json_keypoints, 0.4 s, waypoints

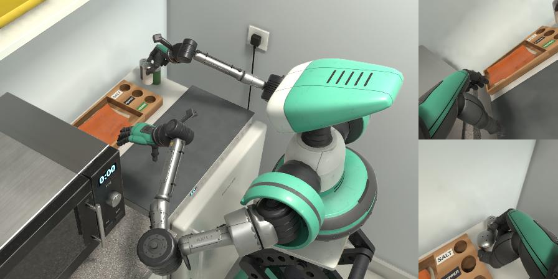R 732 -295 976, 50 33 -80, 55 -84 0, 20, tips 15 21 124, 15 68 125, 7 44 67, -10 40 60, -21 40 54. L 530 71 1006, 24 -2 -97, -97 7 -24, 92, tips 15 7 125, 21 -100 125, 4 -100 125, -13 -101 122, -27 -99 105. Base. Camera -111 995 2211, 29 -63 -72, -89 -46 5
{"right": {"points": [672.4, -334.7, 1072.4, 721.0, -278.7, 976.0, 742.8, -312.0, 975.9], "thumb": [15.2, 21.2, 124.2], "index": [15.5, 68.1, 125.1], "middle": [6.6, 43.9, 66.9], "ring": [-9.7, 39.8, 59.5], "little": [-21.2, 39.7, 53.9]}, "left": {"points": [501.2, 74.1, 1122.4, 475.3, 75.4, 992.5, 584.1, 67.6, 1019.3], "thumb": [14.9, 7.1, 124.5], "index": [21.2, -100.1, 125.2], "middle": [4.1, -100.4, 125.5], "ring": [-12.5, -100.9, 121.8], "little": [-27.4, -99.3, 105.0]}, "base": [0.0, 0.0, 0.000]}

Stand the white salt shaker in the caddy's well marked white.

{"right": {"points": [740.5, -293.8, 1062.3, 791.8, -241.8, 966.3, 806.5, -262.3, 966.4], "thumb": [16.0, 35.3, 121.3], "index": [17.2, 54.6, 121.5], "middle": [6.6, 43.9, 62.9], "ring": [-9.8, 41.0, 57.4], "little": [-21.3, 40.9, 51.2]}, "left": {"points": [501.1, 74.4, 1122.8, 475.5, 75.5, 993.0, 583.8, 67.7, 1019.6], "thumb": [14.6, 6.4, 124.4], "index": [21.1, -99.9, 125.2], "middle": [4.1, -100.6, 125.5], "ring": [-12.5, -101.1, 121.7], "little": [-27.6, -100.3, 104.5]}, "base": [0.2, 0.0, 0.000]}
